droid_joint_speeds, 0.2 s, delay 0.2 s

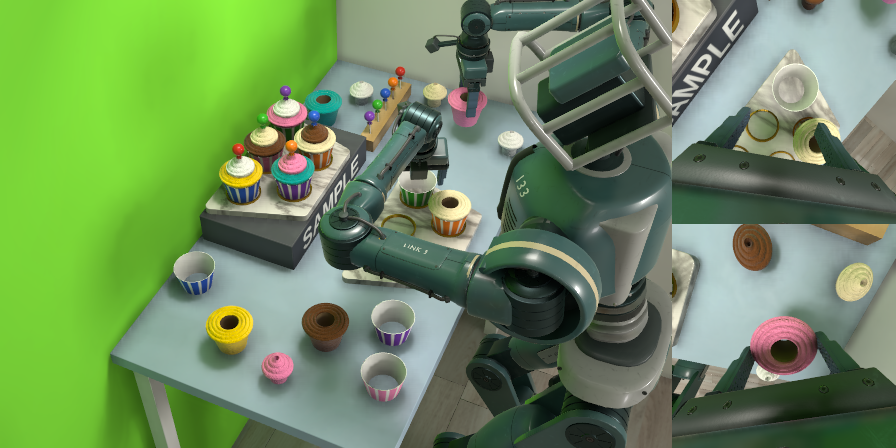R joints 92 88 -95 109 89 -87 -8, 366 -453 115, 0 -1 -100, 48 -88 1, 84. L joints 83 -2 -88 94 75 -77 33, 374 -158 120, 12 -28 -95, -90 -44 1, 90. Torso joints 365. Base. Camera -69 1121 1381, 30 -63 -72, -91 -42 -2

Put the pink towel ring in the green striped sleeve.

[0.01, -0.37, 0.14, 0.31, 0.06, -0.13, 0.81, 0.26, 0.02, 0.58, 0.09, 0.68, 0.19, -0.34, 0.61, 0.18, 0.000, 0.000, 0.000, 0.00]
